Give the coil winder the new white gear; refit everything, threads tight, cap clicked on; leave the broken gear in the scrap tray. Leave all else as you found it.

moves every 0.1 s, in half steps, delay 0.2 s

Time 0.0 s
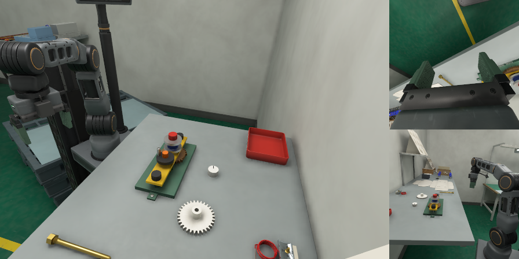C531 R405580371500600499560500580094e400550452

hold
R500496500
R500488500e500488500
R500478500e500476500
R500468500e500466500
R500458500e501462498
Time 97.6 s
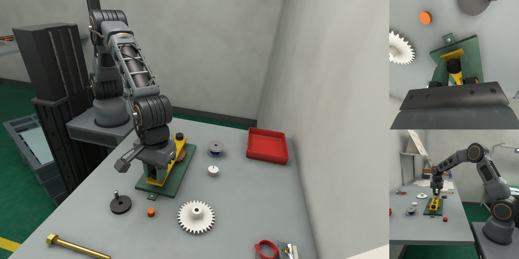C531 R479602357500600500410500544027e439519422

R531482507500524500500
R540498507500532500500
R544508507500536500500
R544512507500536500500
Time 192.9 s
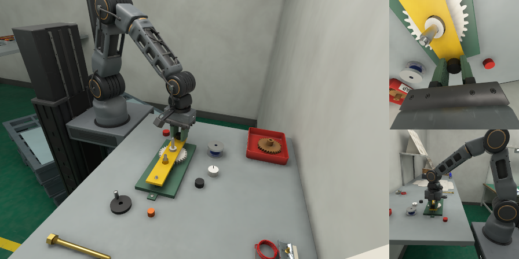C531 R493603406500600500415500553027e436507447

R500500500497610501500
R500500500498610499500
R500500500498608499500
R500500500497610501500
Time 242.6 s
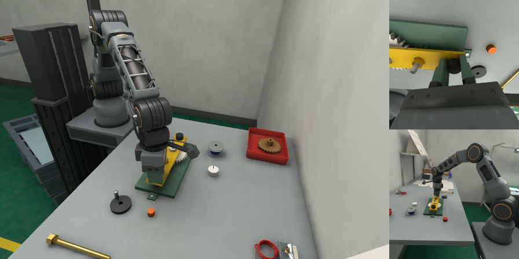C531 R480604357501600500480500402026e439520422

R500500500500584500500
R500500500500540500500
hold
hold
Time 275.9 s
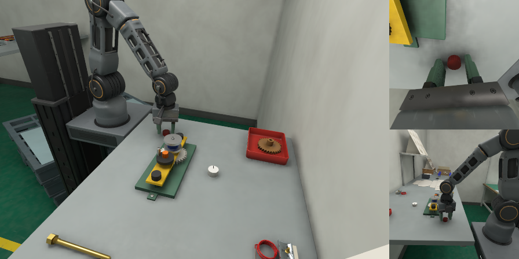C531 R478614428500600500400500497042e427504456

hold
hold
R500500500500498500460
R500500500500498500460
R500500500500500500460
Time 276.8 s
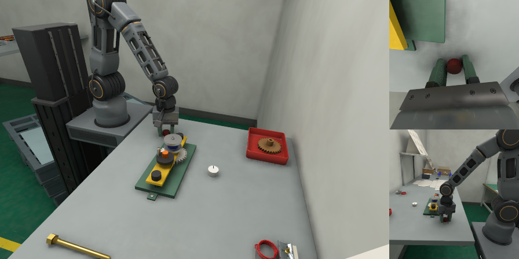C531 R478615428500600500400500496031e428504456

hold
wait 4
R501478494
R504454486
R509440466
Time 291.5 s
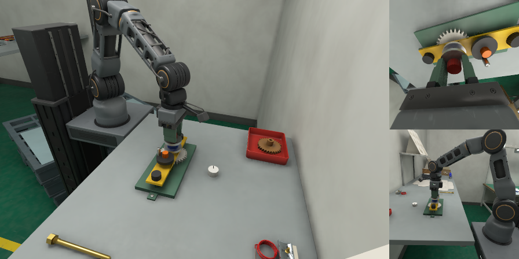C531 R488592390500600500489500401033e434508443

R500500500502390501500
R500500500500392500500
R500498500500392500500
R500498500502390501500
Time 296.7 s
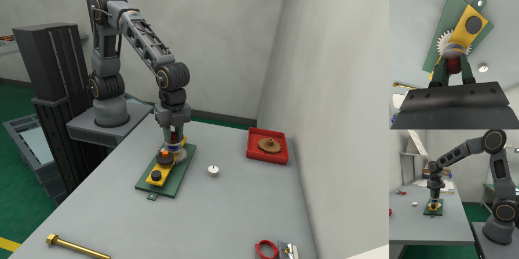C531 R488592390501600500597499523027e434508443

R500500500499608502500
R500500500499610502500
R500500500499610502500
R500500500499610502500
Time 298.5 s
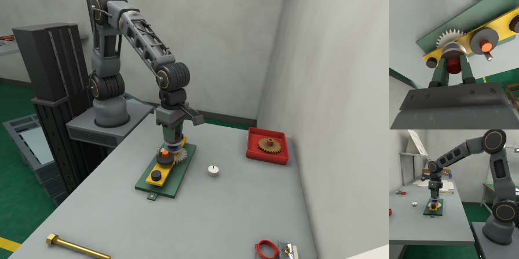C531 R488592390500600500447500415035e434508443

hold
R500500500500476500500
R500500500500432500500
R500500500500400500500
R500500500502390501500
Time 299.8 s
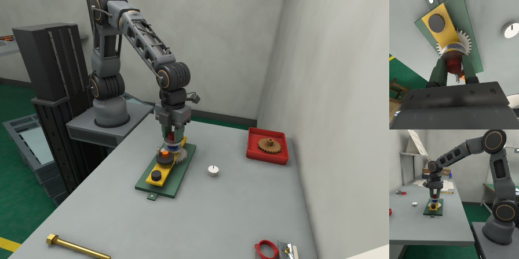C531 R488592390500600500591500458034e434508443

R500500500502390501500
R500500500502390501500
R500500500501390498500
R500500500501390498500
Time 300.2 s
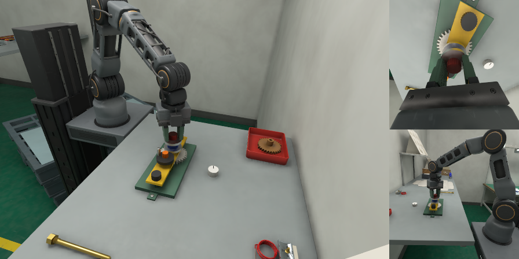C531 R488592389500600500588500548034e434508443

R500500500500390500500
R500500500500390500500
R500500500502392501500
R500500500502390501500
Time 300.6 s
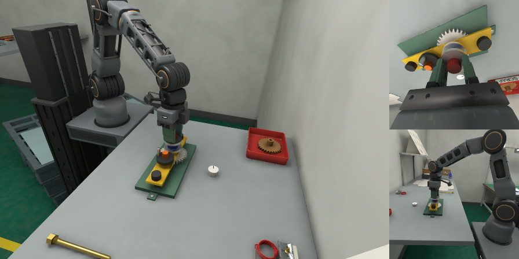C531 R488592389500600500523500597034e434508443

R500500500500390500500
R500500500500392500500
R500500500500392500500
R500500500500390500500
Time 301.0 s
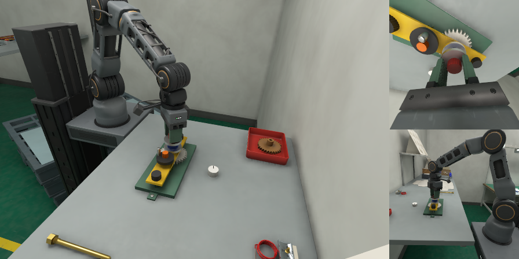C531 R488592390500600500443500582034e434508443

R500500500500390500500
R500500500502390501500
R500500500502392501500
R500500500501392498500
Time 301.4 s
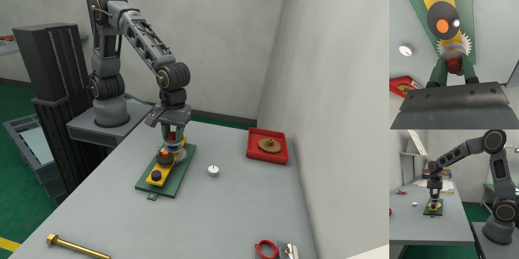C531 R488592390500600500401500513034e434508443

R500500500501416498500
R500500500500458500500
hold
hold
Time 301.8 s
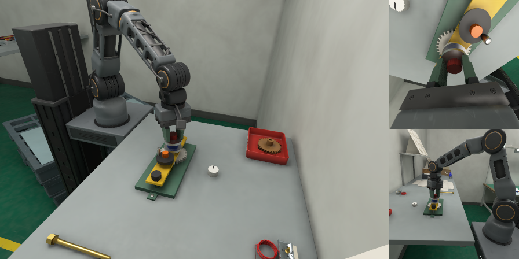C531 R488592389500600500415500447034e434508443

R500500500500502500466
hold
hold
hold
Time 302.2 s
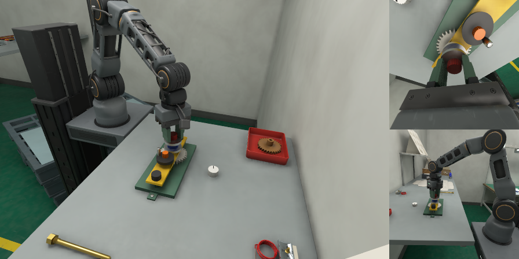C531 R488592390500600500416500447034e434508443

hold
hold
R500500500500524500500
R500500500500568500500
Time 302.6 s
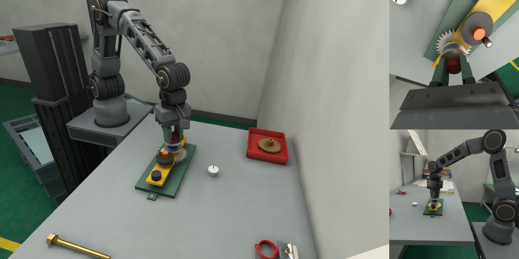C531 R488592389500600500415500447027e434508443

R500500500500600500500
R500500500500608500500
R500500500500610500500
R502500501500610500500
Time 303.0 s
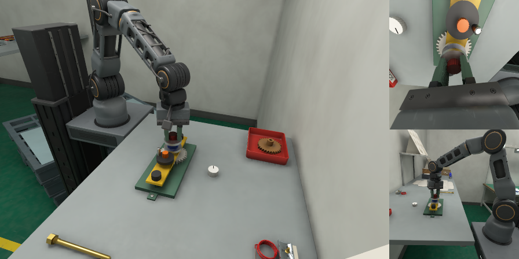C531 R488592389500600500400500509027e434508443

R502500501499610502500
R502500501499608502500
R502500501498610499500
R502500501498610499500
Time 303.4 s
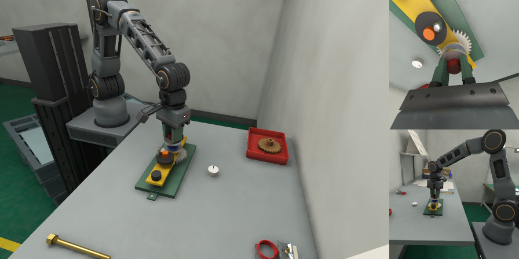C531 R488592390500600500439500579027e434508443

R502500501499610502500
R502500501499610502500
R501500498497608501500
R501500498498608499500
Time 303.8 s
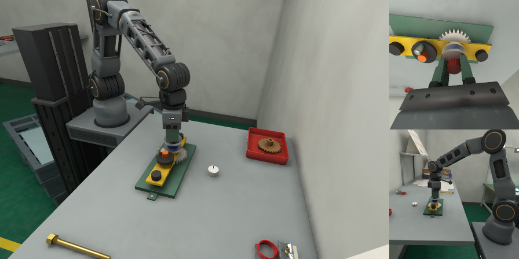C531 R488592390500600501519499598027e434508443

R501500498497610501500
R501500498497610501500
R501500498497610501500
R501500498499610502500
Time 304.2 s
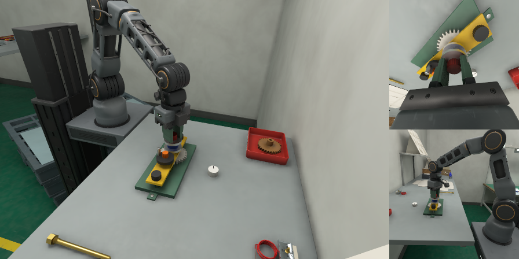C531 R488592390500600500585499553027e434508443

R501500498499610502500
R501500498499608502500
R501500498499608502500
R500500500499610502500
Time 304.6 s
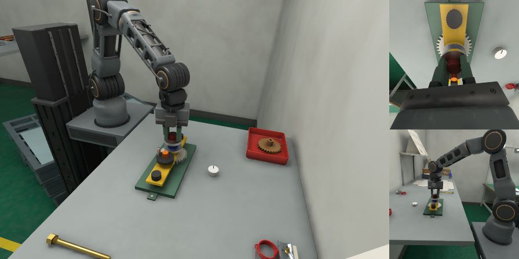C531 R488592390501600500596500472027e434508443

R500500500499610502500
R500500500499610502500
R500500500499610502500
R500500500499610502500
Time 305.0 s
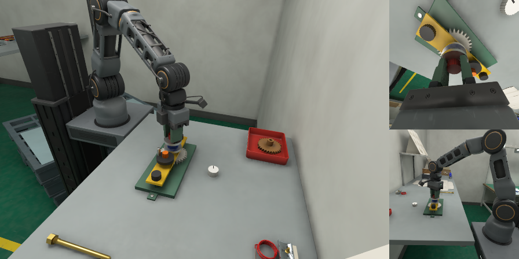C531 R488592390501600500553500415027e434508443

R500500500499610502500
R500500500500610500500
R500500500500584500500
R500500500499540502500
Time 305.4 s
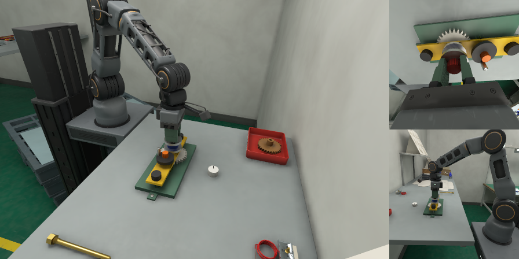C531 R488592390500600500463500407027e434508443

hold
hold
R500500500500500500510
R500500500500500500507
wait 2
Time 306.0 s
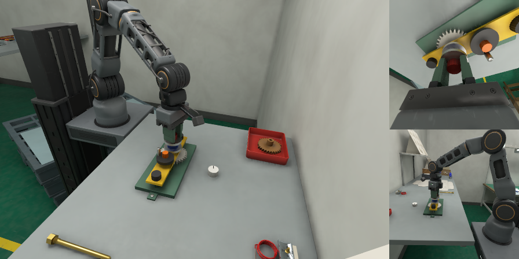C531 R488592390501600501447501415027e434508443

hold
hold
R500500500500492500500
R500500500500454500500
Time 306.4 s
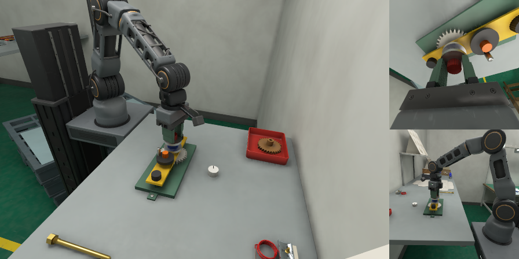C531 R488593390500600500447500415034e434508443

R500500500500412500500
R500500500500394500500
R500498500500392500500
R500498500500392500500
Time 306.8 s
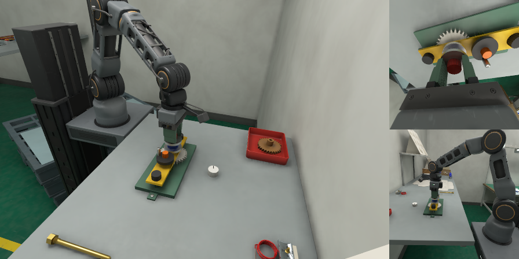C531 R488593390500600500489500401034e434508443

R500500500502390501500
R500500500502390501500
R500500500501390498500
R500500500501390498500
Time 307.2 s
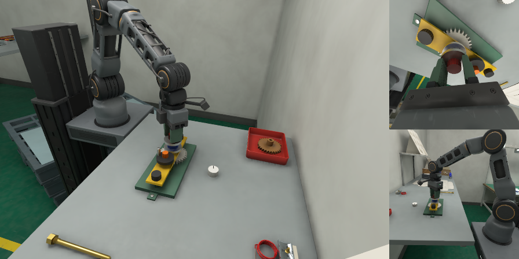C531 R488592390500600500566500425034e434508443

R500500500500392500500
R500500500500392500500
R500500500502390501500
R500500500502390501500
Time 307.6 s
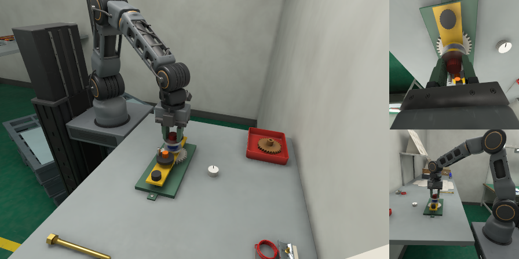C531 R488592390500600500600500498034e434508443

R500500500500390500500
R500500500500390500500
R500500500500390500500
R500500500502390501500
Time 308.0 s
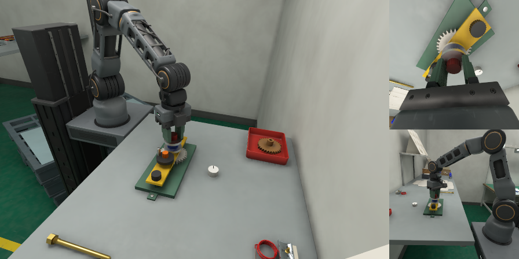C531 R488592390500600500568500573034e434508443

R500500500502390501500
R500500500500390500500
R500500500501390498500
R500500500501390498500
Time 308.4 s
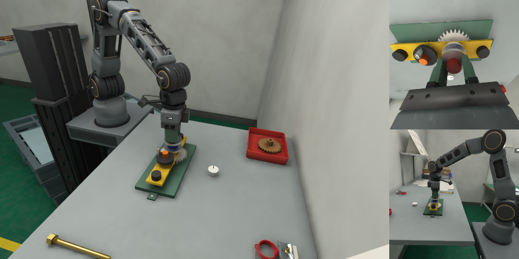C531 R488592390500600500492500600034e434508443

R501500498500390500500
R500500500500392500500
R500500500502392501500
R500500500500392500500
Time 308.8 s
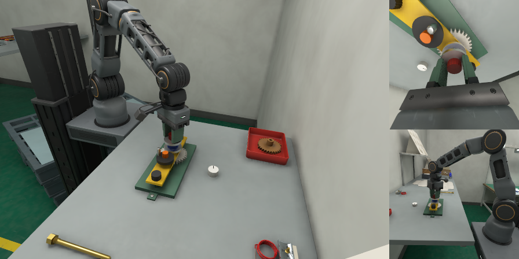C531 R488592389500600500420500561034e434508443

R500500500500390500500
R499498502500390500500
R500500500500398500500
R500500500500436500500
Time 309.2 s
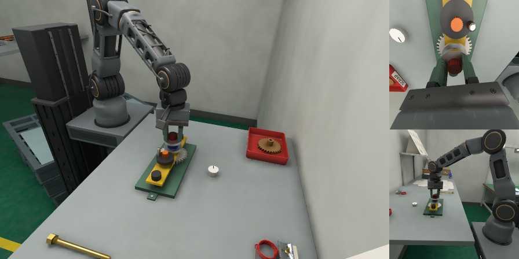C531 R488592390500600500402500482034e434508443

hold
R500500500500496500500
R500500500500500500466
hold
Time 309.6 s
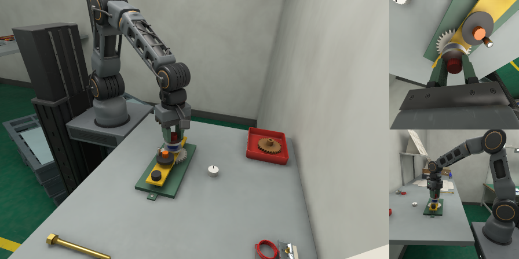C531 R488592390500600500416500446034e434508443

hold
hold
hold
hold
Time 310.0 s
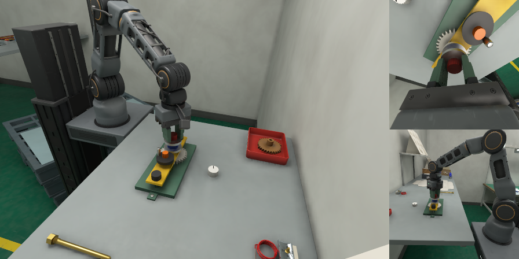C531 R488592390500600500416500446027e434508443

R500500500500508500500
R500500500500544500500
R500500500500584500500
R500500500500602500500
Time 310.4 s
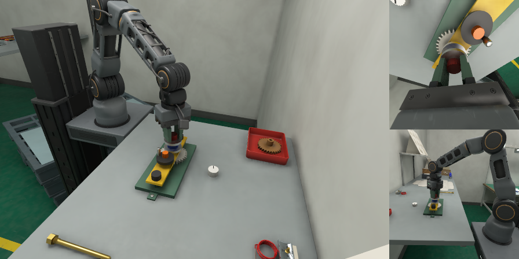C531 R488592390500600500409500459026e434508443

R500500500500604500500
R500500500500604500500
R500500500500606500500
R500500500498606499500
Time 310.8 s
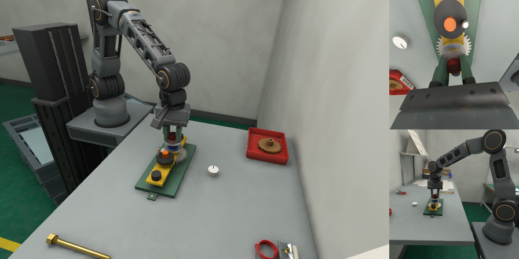C531 R488592390500600500406500535026e434508443

R500500500497606501500
R500500500499606502500
R500500500497604501500
R500500500497606501500
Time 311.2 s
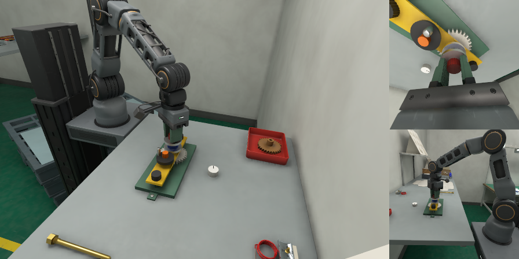C531 R488592390500600500461500592026e434508443

R500500500499606502500
R500500500499606502500
R500500500497600501500
R500500500498564499500
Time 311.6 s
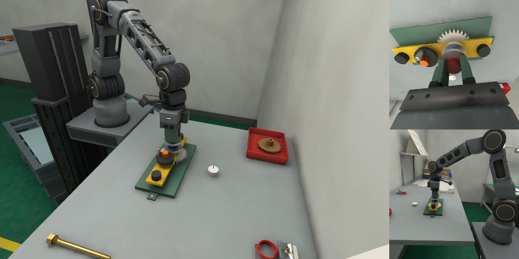C531 R488592390500600500528500596028e434508443

R500500500500524500500
hold
hold
R500500500500518500500
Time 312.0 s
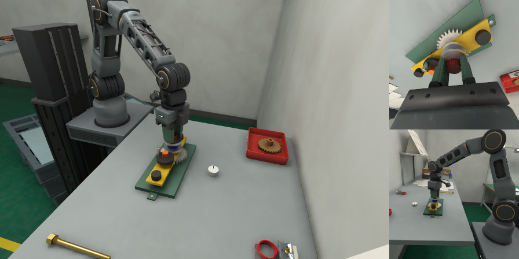C531 R488592390500600500561500579026e434508443

R500500500500530500500
R500500500500524500500
hold
hold
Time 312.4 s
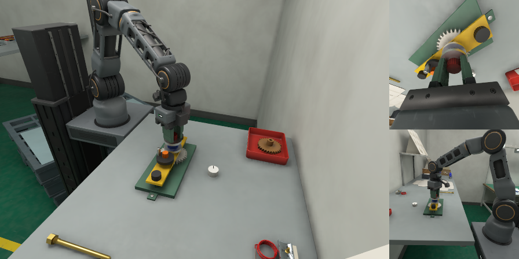C531 R488592389500600500571500571027e434508443

R500500500500504500511
hold
hold
hold
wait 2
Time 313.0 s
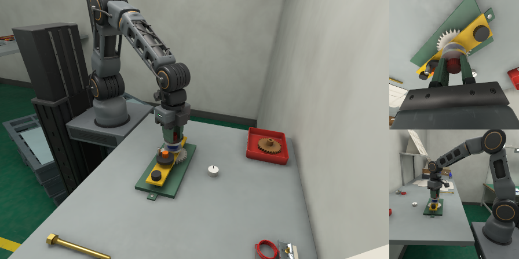C531 R488592390500600500572500570033e434508443

hold
hold
R500478500
R498456503500500500522
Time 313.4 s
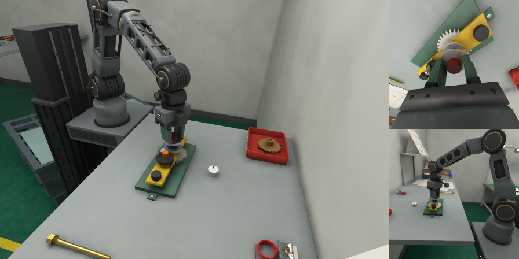C531 R488593389500600500572500569038e434508443

R484440516
R468432530
R457434542
R452442546
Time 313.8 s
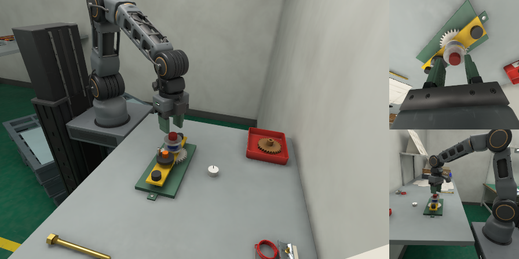C531 R485580393500600500572500569051e428505449

R462458538
R473472526
R487486513
hold
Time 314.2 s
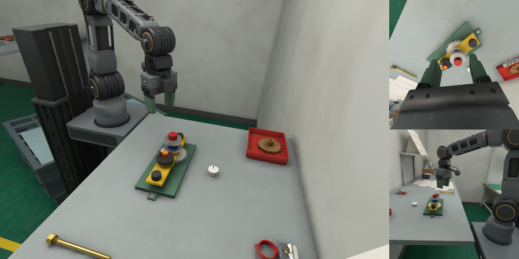C531 R477571401500600500572500569060e419502458

R500500500
hold
hold
hold
